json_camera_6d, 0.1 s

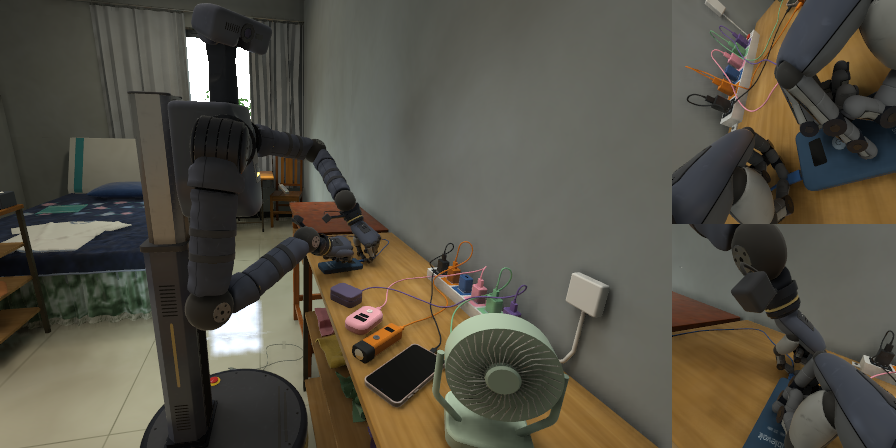R 10 116 1100, 4 64 76, 86 -41 30, 0, tips 21 44 80, 18 43 123, 6 43 75, -10 40 66, -21 35 61. L 103 129 1147, 8 91 41, -64 -27 72, 0, tips 15 -38 107, 19 -52 109, 7 -45 63, -10 -43 56, -22 -42 51. Base. Camera 442, 3 -96 -28
{"right": {"position": [0.010, 0.116, 1.100], "rotation": [-0.507, -0.646, 0.571, 0.861, -0.410, 0.301], "gripper": 0.000, "thumb": [0.021, 0.044, 0.080], "index": [0.018, 0.043, 0.123], "middle": [0.006, 0.043, 0.075], "ring": [-0.010, 0.040, 0.066], "little": [-0.021, 0.035, 0.061]}, "left": {"position": [0.103, 0.129, 1.147], "rotation": [-0.766, 0.322, -0.557, -0.638, -0.271, 0.721], "gripper": 0.000, "thumb": [0.015, -0.038, 0.107], "index": [0.019, -0.052, 0.109], "middle": [0.007, -0.045, 0.063], "ring": [-0.010, -0.043, 0.056], "little": [-0.022, -0.042, 0.051]}, "base": [0.000, 0.000, 0.000]}

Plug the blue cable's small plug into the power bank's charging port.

{"right": {"position": [0.010, 0.134, 1.105], "rotation": [-0.501, -0.638, 0.585, 0.865, -0.389, 0.317], "gripper": 0.000, "thumb": [0.021, 0.044, 0.081], "index": [0.017, 0.048, 0.124], "middle": [0.007, 0.043, 0.075], "ring": [-0.010, 0.040, 0.067], "little": [-0.020, 0.034, 0.061]}, "left": {"position": [0.098, 0.132, 1.143], "rotation": [-0.767, 0.315, -0.559, -0.637, -0.272, 0.722], "gripper": 0.000, "thumb": [0.020, -0.053, 0.097], "index": [0.022, -0.037, 0.098], "middle": [0.007, -0.045, 0.064], "ring": [-0.011, -0.042, 0.056], "little": [-0.022, -0.042, 0.051]}, "base": [0.000, 0.000, 0.000]}
